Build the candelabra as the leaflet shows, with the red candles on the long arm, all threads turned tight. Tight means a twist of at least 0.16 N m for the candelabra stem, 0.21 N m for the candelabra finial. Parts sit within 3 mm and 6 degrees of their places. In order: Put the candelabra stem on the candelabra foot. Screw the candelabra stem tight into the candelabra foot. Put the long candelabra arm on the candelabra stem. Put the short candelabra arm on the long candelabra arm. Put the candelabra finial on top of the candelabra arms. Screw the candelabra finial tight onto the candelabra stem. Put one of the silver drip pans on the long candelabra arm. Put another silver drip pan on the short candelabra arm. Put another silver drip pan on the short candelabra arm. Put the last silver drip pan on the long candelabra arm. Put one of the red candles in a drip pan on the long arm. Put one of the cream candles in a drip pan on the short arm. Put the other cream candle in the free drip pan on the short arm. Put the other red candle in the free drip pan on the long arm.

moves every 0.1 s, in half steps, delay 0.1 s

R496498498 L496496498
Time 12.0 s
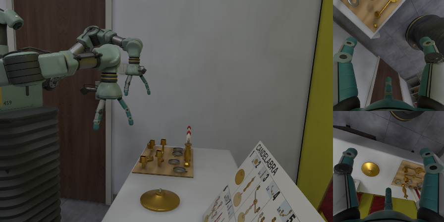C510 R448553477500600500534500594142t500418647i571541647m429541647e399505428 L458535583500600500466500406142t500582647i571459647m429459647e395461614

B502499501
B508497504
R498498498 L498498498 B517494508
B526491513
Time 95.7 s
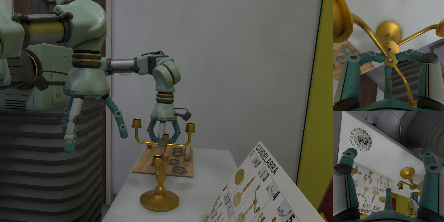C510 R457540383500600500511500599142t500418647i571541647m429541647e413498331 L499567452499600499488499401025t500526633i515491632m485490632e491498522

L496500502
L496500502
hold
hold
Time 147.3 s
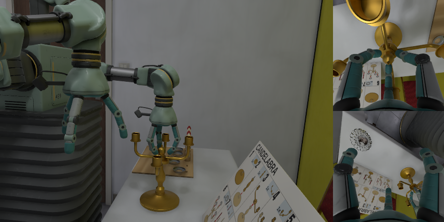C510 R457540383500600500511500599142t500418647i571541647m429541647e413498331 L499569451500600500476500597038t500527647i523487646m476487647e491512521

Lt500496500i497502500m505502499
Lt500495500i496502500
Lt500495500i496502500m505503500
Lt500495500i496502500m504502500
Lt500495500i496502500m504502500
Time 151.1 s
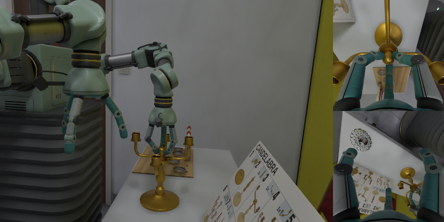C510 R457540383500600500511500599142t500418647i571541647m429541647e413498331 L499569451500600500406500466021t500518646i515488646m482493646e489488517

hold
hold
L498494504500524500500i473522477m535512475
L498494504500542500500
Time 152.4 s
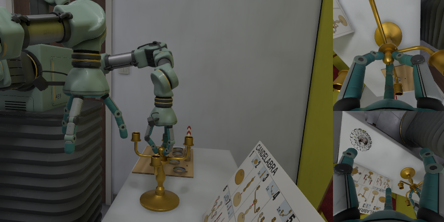C510 R457540383500600500511500599142t500418647i571541647m429541647e413498331 L498569451500600500400500490021t500518646i515489646m482492646e489487517

hold
hold
hold
Lt499475485i475526477m537509475
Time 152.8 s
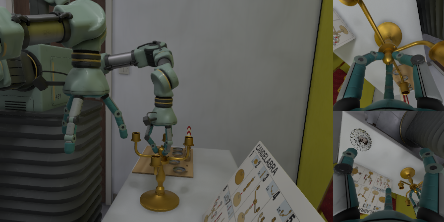C510 R457540383500600500511500599142t500418647i571541647m429541647e413498331 L498569451500600500400500507021t500518646i515489646m482492646e489487517

hold
L498494502500504500500
L498494502498516500500
L498494502498526500500
L498494504500526500500t499475485i476527477m537508475
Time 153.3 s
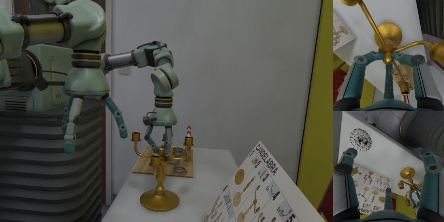C510 R457540383500600500511500599142t500418647i571541647m429541647e413498331 L498569451500600500401500510021t500518646i515489646m482492646e489487517

L498494504500518500500
hold
hold
hold
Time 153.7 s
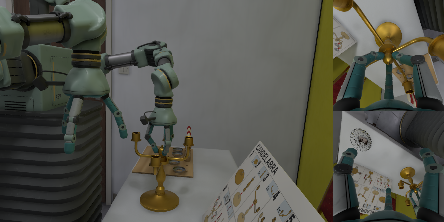C510 R457540383500600500511500599142t500418647i571541647m429541647e413498331 L498569451500600500402500519021t500518646i515489646m482492646e489487517

Lt499480489i478523482m533508480
L498492504t500492497i491509495m513504495
Lt500501500i501500500m500499500
L498486504t500502500i502499500m499499500
L498468502t500502499i503499499m498498499
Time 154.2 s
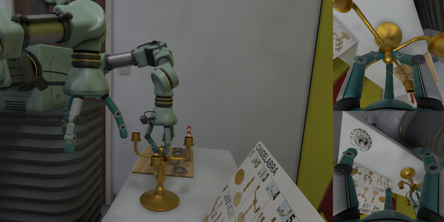C510 R457540383500600500511500599142t500418647i571541647m429541647e413498331 L499569451500600500402500519026t500521647i516487646m481492647e488486517

L498444502t500503499i503499499m497498499
L500414508t500511500i510496500m491493500
L503396520500496500500t500519501i517492501m485489501
L514406551500488500500t500518501i517493501m485490501
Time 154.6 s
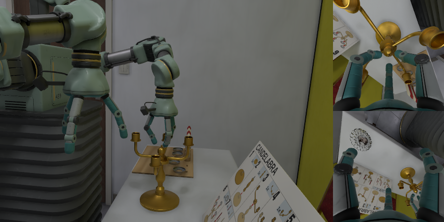C510 R457540383500600500511500599142t500418647i571541647m429541647e413498331 L499557452500600500402500519046t500532647i525483646m473486647e487479519

L526432583500480500500t500511500m490493500
L537472611500474500500
L541504624500470500500
L542526628500470500500
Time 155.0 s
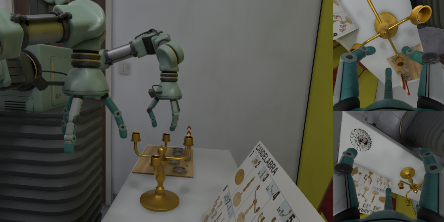C510 R457540383500600500511500599142t500418647i571541647m429541647e414498331 L504550467500600500400500507069t500542647i536479647m463479647e485474533

L542534628500468500500
L542536628500468500500
L541538626500470500500
L539544624502470500500
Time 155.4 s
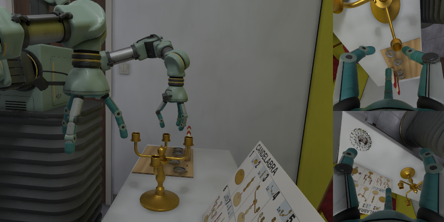C510 R457540383500600500511500599142t500418647i571541647m429541647e413499331 L511556488500600499401500489069t500543647i537479647m463479647e483478550

L537552619502472500500
L534564605502474500500
L530578589500478500500
L521590567500484500500
